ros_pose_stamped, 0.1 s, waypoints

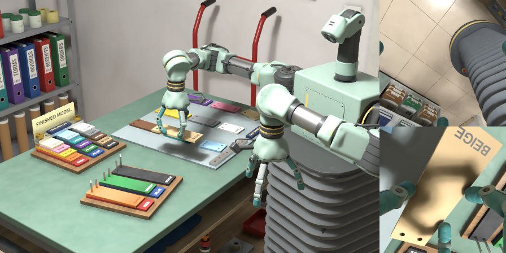R 358 -435 957, 6 3 -100, 90 43 6, 63, tips 0 -45 147, 31 21 146, -30 21 146. L 427 149 1051, 0 0 -100, 0 -100 0, 142, tips 0 82 147, 71 -41 147, -71 -41 147. Base. Camera 1285 1147 1840, -48 -77 -43, -85 53 -1
right_pose: {position: {x: 0.3583, y: -0.4351, z: 0.9571}, orientation: {x: 0.534, y: 0.845, z: 0.027, w: 0.016}}
right_gripper: {position: 0.0629}
right_thumb: {thumb_x: 0.0000, thumb_y: -0.0448, thumb_z: 0.1467}
right_index: {index_x: 0.0306, index_y: 0.0208, index_z: 0.1457}
right_middle: {middle_x: -0.0303, middle_y: 0.0206, middle_z: 0.1458}
left_pose: {position: {x: 0.4268, y: 0.1489, z: 1.0506}, orientation: {x: -1.000, y: 0.000, z: 0.001, w: 0.001}}
left_gripper: {position: 0.1421}
left_thumb: {thumb_x: 0.0000, thumb_y: 0.0820, thumb_z: 0.1466}
left_index: {index_x: 0.0711, index_y: -0.0410, index_z: 0.1465}
left_middle: {middle_x: -0.0711, middle_y: -0.0410, middle_z: 0.1465}
base: {forward: 0.0000, left: 0.0000, turn_left: 0.000}

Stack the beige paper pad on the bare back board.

right_pose: {position: {x: 0.4588, y: -0.4040, z: 0.9572}, orientation: {x: 0.496, y: 0.867, z: 0.034, w: 0.019}}
right_gripper: {position: 0.0483}
right_thumb: {thumb_x: 0.0000, thumb_y: -0.0378, thumb_z: 0.1458}
right_index: {index_x: 0.0313, index_y: 0.0167, index_z: 0.1456}
right_middle: {middle_x: -0.0304, middle_y: 0.0164, middle_z: 0.1453}
left_pose: {position: {x: 0.4268, y: 0.1493, z: 1.0503}, orientation: {x: -1.000, y: 0.000, z: 0.000, w: 0.000}}
base: {forward: 0.0004, left: 0.0001, turn_left: 0.000}
